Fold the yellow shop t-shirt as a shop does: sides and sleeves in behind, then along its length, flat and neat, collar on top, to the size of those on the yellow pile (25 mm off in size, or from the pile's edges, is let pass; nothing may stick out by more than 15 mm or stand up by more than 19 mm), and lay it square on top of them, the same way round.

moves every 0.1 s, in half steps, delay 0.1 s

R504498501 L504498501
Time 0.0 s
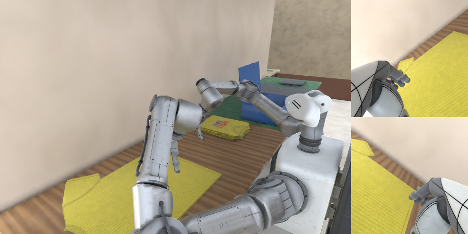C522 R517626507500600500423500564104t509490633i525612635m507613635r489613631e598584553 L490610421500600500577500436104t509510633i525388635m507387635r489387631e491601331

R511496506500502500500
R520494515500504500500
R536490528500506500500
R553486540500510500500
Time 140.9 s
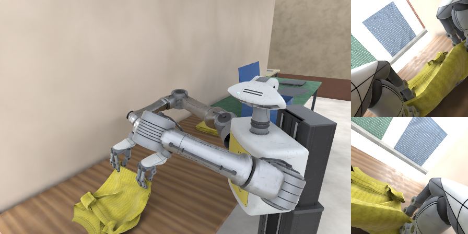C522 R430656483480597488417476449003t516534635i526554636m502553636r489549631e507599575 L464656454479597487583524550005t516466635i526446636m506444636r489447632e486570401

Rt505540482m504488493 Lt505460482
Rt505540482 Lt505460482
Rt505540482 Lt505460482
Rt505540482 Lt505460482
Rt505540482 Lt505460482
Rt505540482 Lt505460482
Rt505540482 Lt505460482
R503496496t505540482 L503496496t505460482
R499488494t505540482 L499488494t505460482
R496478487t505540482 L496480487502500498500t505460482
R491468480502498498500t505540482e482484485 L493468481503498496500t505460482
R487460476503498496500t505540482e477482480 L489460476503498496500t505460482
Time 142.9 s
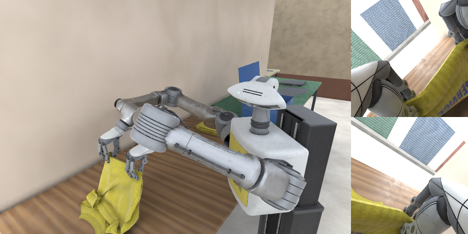C522 R423637473486599491418483445003t516534635i526554636m502553636r489549630e496592564 L457637444486599491582517554005t516466635i526446636m506444635r489447632e489559381

R493468481t505540482 L493468481501498496500t505460482
R496478487t505540482 L496478487t505460482
Rt505540482 Lt505460482
Rt505540482 Lt505460482
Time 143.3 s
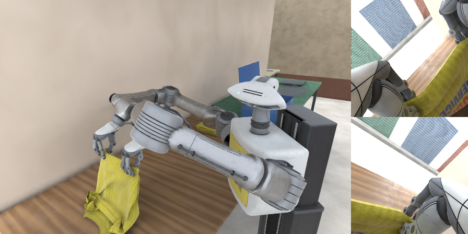C522 R420629468488599492418486444003t516534635i526554636m502553636r489549630e492590560 L455629439489599492582514556005t516466635i526446636m506444635r489447632e491556376

R502496498t505540482 Lt505460482
Rt505540482 Lt505460482
Rt505540482 L503498496t505460482
R502498498t505540482 Lt505460482
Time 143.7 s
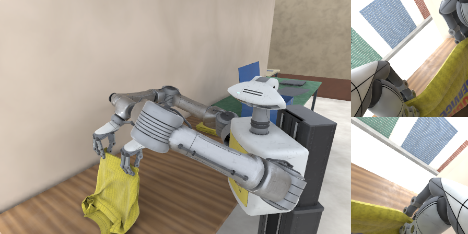C522 R420629468488599492418486444003t516534635i526554636m502553636r489549630e492590560 L455629439489599492582514556005t516466635i526446636m506444635r489447632e491556376

Rt505540482 L503498496t505460482
Rt505540482 Lt505460482
Rt505540482 Lt505460482
Rt505540482 Lt505460482
Rt505540482 Lt505460482
Rt505540482 Lt505460482
R502494498t505540482 L504494499t505460482
R502484498t505540482e497488495 L504484499t505460482e498490498
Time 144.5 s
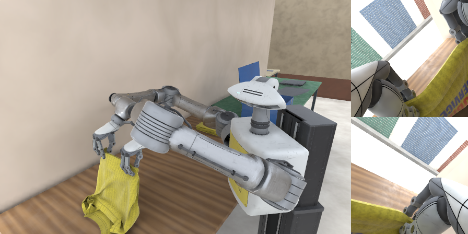C522 R420629468488599492418485444003t516534635i526554636m502553636r489549630e492590560 L455629439489599492582514556005t516466635i526446636m506444635r489447632e491556376

R502472498t505540482e496474497 L503472496t505460482e496476497
R502458498t505540482e494464497 L503460496t505460482e496464499
R504450499t505540482e495460495 L504452499t505460482e498458500
R502442498t505540482e497456495 L504444499t505460482e502454498
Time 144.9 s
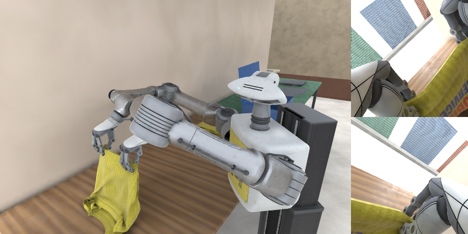C522 R420623468488599492418485444003t516534635i526554636m502553636r489549630e492584560 L455623439488599492582514556005t516466635i526446636m506444635r489447632e491550375

R502450498t505540482e497458495 L502450498t505460482e500460498
R502458498t505540482e495462495 L502456498t505460482e498464498
R502460498t505540482e494464497 L502460498t505460482e498464500
R502456498t505540482e494464497 L502458498t505460482e498462500
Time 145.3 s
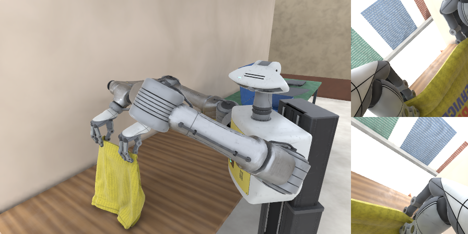C522 R420613468488599492418486444003t516534635i526554636m502553636r489549630e492575560 L455613439489599492582514556005t516466635i526446636m506444635r489447632e491541375

R504454499t505540482e494462497 L505456497t505460482e498462500
R504456499t505540482e497460495 L505456497t505460482e498460498
R502456498t505540482e495462495 L504458499t505460482e498462500
R502458498t505540482e495464495 L502460498t505460482e498464500
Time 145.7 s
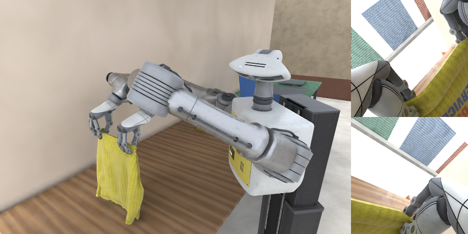C522 R420605468488599492418486444003t516534635i526554636m502553636r489549630e492566560 L455605439489599492582514556005t516466635i526446636m506444635r489447632e491532375

R502462498t505540482e495464495 L502462498t505460482e496466499
R502460498t505540482e494462497 L503458496t505460482e496464499
R502454498t505540482e495460495 L505454497t505460482e498460500
R505456497t505540482e495462495 L504458499t505460482e498462500
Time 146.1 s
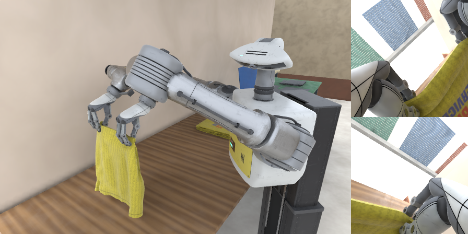C522 R420595468488599492418486444003t516534635i526554636m502553636r489549630e492557560 L455595439489599492582514556005t516466635i526446636m506444635r489447632e491523375

R505466497t505540482e494466497 L504468499t505460482e496468501
R502482498t505540482e494480497 L502482498t505460482e494480501
Rt505540482 Lt505460482
Rt505540482 Lt505460482
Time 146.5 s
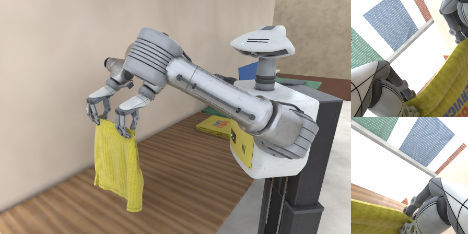C522 R420589468488599492418486444003t516534635i526554636m502553636r489549630e492549560 L455589439488599492582514556005t516466635i526446636m506444635r489447632e491516376

R502496498t505540482 Lt505460482
Rt505540482 Lt505460482
Rt505540482 Lt505460482
Rt505540482 Lt505460482
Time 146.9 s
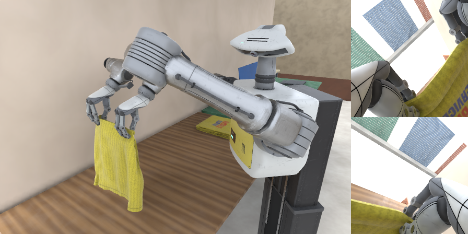C522 R420589468488599492418486444003t516534635i526554636m502553636r489549630e492550560 L454589439489599492582514556005t516466635i526446636m506444635r489447632e490516376

Rt505540482 Lt505460482
Rt505540482 Lt505460482
Rt505540482 Lt505460482
Rt505540482 Lt505460482
Rt505540482 Lt505460482
Rt505540482 Lt505460482
Rt505540482 Lt505460482
R506496499t505540482 L507498497502500500500t505460482
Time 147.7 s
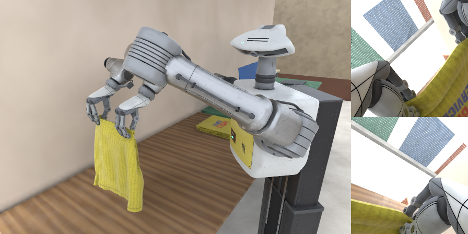C522 R420589468488599492418485444003t516534635i526554636m502553636r489549630e492549560 L455589439489599492582514556005t516466635i526446636m506444635r489447632e490516376

R512496500502500498500t505540482 L511496494t505460482
R520496499502504498500t505540482 L516496490502504500500t505460482
R531496499502508498500t505540482 L522496487502510500500t505460482
R538494500502512500500t505540482 L526496486500512498500t505460482
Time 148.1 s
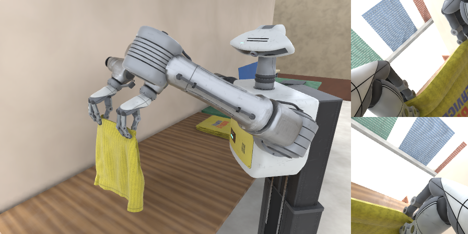C522 R423589469489599493417487446003t516534635i526554636m502553636r489549630e493549561 L456589438488599493583514554005t516466635i526446636m506444635r489447632e491515374

R542494500500514500500t505540482 L529496484500512498500t505460482
R544496503500514498500t505540482 L529496484500514498500t505460482
R544496501500512498500t505540482 L529496484500514498500t505460482
R542494500502512498500t505540482 L528496486500514498500t505460482
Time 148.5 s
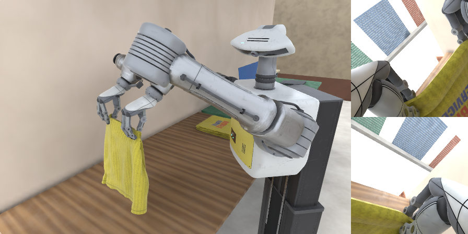C522 R431588469489599494412487455003t516534635i526554636m502553636r489549630e495546563 L462588435489599495588513545005t516466635i526446636m506444635r489447632e492514368

R542494500502514498500t505540482 L529496484500514500500t505460482
R542494500500514498500t505540482 L529496484500514500500t505460482
R544494501500514498500t505540482 L528496486500514498500t505460482
R544496501502514498500t505540482 L528496486501514496500t505460482
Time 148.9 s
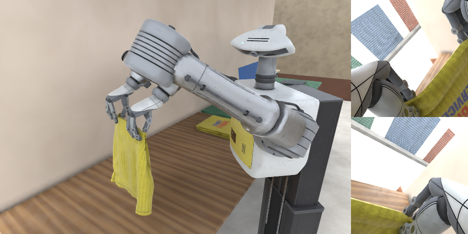C522 R439588470489599495408488462003t516534635i526554636m502553636r489549630e498543564 L467588433488599496592513537005t516466635i525446636m506444635r489447632e494513363

R544496501502514498500t505540482 L526496486500514498500t505460482
R545496499500514498500t505540482 L526498486500514498500t505460482
R545496499500514498500t505540482 L526498486500514498500t505460482
R544496501502514498500t505540482 L526496486500514498500t505460482
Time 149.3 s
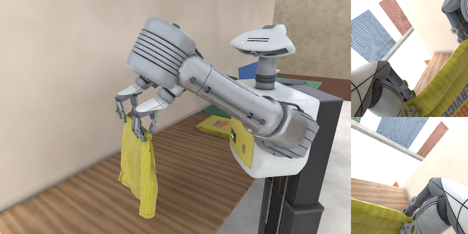C522 R449587470489599497404489474003t516534635i526554636m502553636r489549630e499540564 L473588430489599498596511527005t516466635i525446636m506444635r489447632e496512357

R544494501502514498500t505540482e499482492 L526496486500514498500t505460482
R545494499501514496500t505540482e498482490 L528496486500514498500t505460482
R545496497501514496500t505540482e494486489 L526496486500514498500t505460482
R545496499502512498500t505540482 L526496488500514498500t505460482
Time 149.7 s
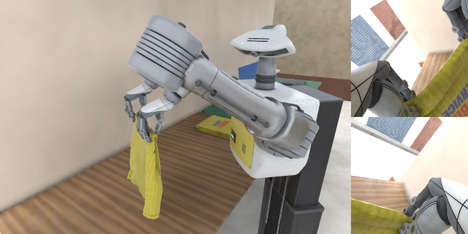C522 R459587471490600498402490484003t516534635i526554636m502553636r489549630e499537563 L478587428490599499598510517005t516466635i525446636m506444635r489447632e498512352

R543496498502512498500t505540482 L524498489500514498500t505460482
R537496497500512498500t505540482 L522498489500512500500t505460482
R529496498500508498500t505540482 L516498490500508500500t505460482
R520498499502506498500t505540482 L511498494500506498500t505460482
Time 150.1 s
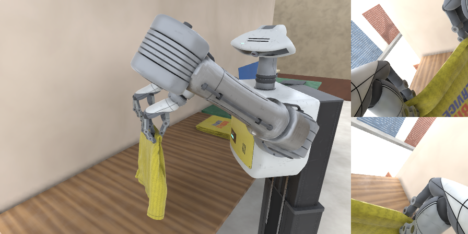C522 R467586470491600499401491492003t516534635i526554636m502553636r489549630e498534560 L482587426490600500599510508005t516466635i525446636m506444635r489447632e500512347

Rt505540482 Lt505460482
Rt505540482 Lt505460482
Rt505540482 L502498498t505460482
Rt505540482 Lt505460482
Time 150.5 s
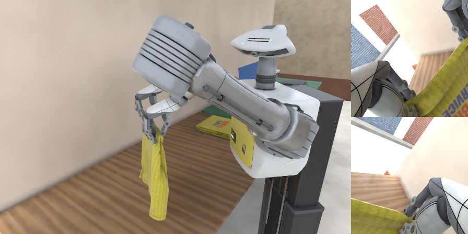C522 R468587470491600500401491494003t516534635i526554636m502553636r489549630e497533559 L483587426491600500599509506005t516466635i525446636m506444635r489447632e501512345

R502496498t505540482 Lt505460482 B500500498
Rt505540482 Lt505460482 B498500488
Rt505540482 Lt505460482 B496501474
Rt505540482 Lt505460482 B493502459
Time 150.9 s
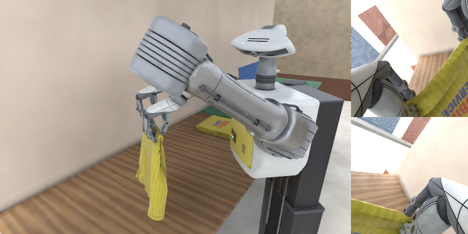C522 R469586473491600501400491497003t516534635i526554636m502553636r489549630e499533560 L483587428491600501600508504005t516466635i525446636m506444635r489447632e500512347

Rt505540482 Lt505460482 B492503446
Rt505540482 Lt505461482 B490503436
Rt505540482 Lt505461482 B489503431
Rt505540482 Lt505461483 B489503429
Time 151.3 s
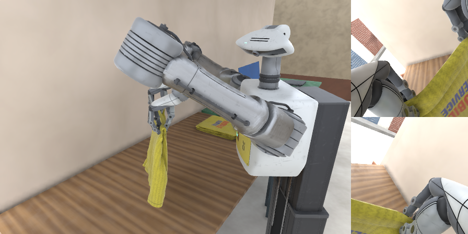C522 R481586492491600502401491513003t516534635i526554636m502553636r489549630e522533571 L487587445492600502599509487004t516466635i525446636m506444636r489447632e490512361

Rt505540482 Lt505461483 B490503431
Rt505540482 Lt505461483 B490503436
Rt505540482 Lt505461483 B491502445
Rt505540482 Lt505461483 B494502457
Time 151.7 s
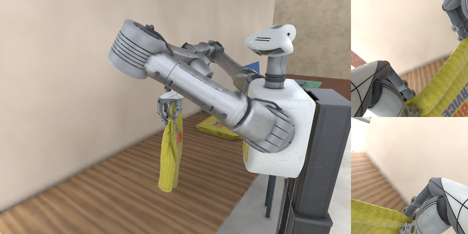C522 R496586510492600503405491531003t516534635i526554636m502553636r489549630e555533582 L493587463492600503595509469004t516465635i525446636m506444636r489447632e481512382

Rt505540482 Lt505461483 B496501472
Rt505540482 Lt505461483 B498500487
Rt505540482 Lt505461483
Rt505540482 Lt505461483
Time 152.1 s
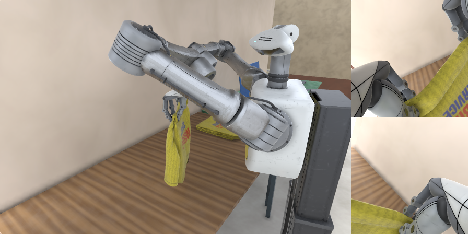C522 R505586518492600504409491539003t516534635i526554636m502553636r489549630e570533584 L498587471492600504592509461004t516465635i526446636m506444636r489447632e478512391

Rt505540482 Lt505461483
Rt505540482 Lt505461483
Rt505540482 Lt505461483
Rt505540482 Lt505461483
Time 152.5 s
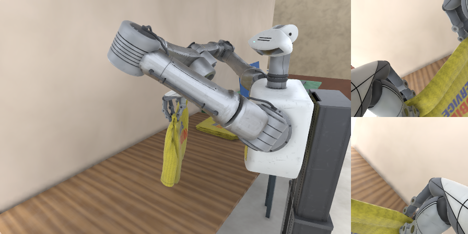C522 R505586518492600504408491539003t516534635i526554636m502553636r489549630e570533584 L498587471492600504592509461004t516465635i526446636m506444636r489447632e478512391

Rt505540482 Lt505461483
Rt505540482 Lt505461483
Rt505540482 Lt505461483
R503498496t505540482 Lt505461483
